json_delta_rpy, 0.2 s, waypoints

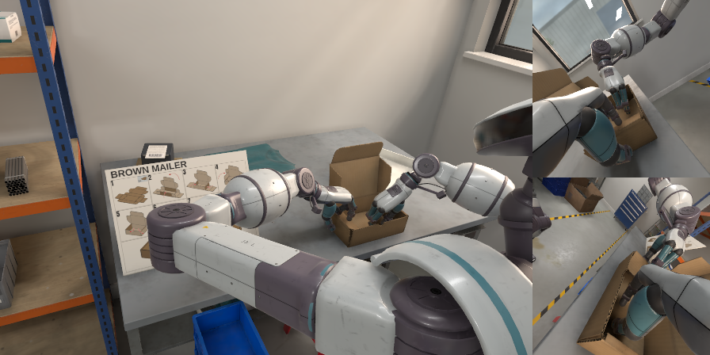R 681 -258 24, 21 1 -98, -4 100 1, 15, tips 21 33 153, 23 83 155, 8 54 93. L 687 -101 64, 2 -30 -95, -7 95 -30, 28, tips 21 -25 153, 22 -92 155, 8 -54 92. Base. Camera -126 542 800, 79 -35 -51, -38 -92 6

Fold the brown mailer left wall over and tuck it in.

{"right": {"position": {"x": 0.0, "y": 0.8, "z": -17.1}, "rotation": {"roll": -0.4, "pitch": 0.6, "yaw": 0.2}, "grip": 0.16, "thumb": {"thumb_x": 1.0, "thumb_y": 0.5, "thumb_z": 0.2}, "index": {"index_x": -1.1, "index_y": 9.8, "index_z": 1.8}, "middle": {"middle_x": -0.1, "middle_y": 0.1, "middle_z": 0.0}}, "left": {"position": {"x": 4.0, "y": -0.5, "z": -2.7}, "rotation": {"roll": 10.2, "pitch": 1.1, "yaw": -1.9}, "grip": 0.23, "thumb": {"thumb_x": 0.1, "thumb_y": 0.1, "thumb_z": 0.0}, "index": {"index_x": -0.1, "index_y": 1.8, "index_z": 0.0}, "middle": {"middle_x": -0.1, "middle_y": 0.0, "middle_z": 0.1}}}
